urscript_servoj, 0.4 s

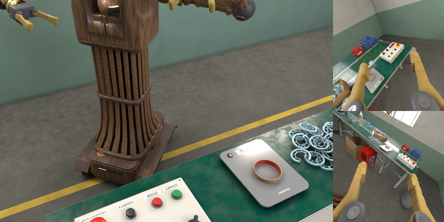R joints 139 56 29 129 46 -24 37, 401 -95 278, 22 95 -23, 97 -19 15, 100. L joints 153 105 70 134 68 70 31, 411 443 412, 94 5 -32, 3 -100 -6, 100. Torso joints 325. Camera 1258 650 709, -75 -25 -61, -32 95 1
servoj([2.4182, 0.9754, 0.5096, 2.2534, 0.8041, -0.4204, 0.6416]) # right
rq_move(0) # right
servoj([2.6700, 1.8341, 1.2220, 2.3469, 1.1914, 1.2165, 0.5386]) # left
rq_move(0) # left
set_torso([0.325])

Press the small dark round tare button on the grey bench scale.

servoj([2.4157, 0.9737, 0.5132, 2.2541, 0.8070, -0.4192, 0.6401]) # right
servoj([2.6453, 1.8392, 1.1869, 2.3244, 1.1515, 1.2071, 0.5548]) # left
rq_move(104) # left
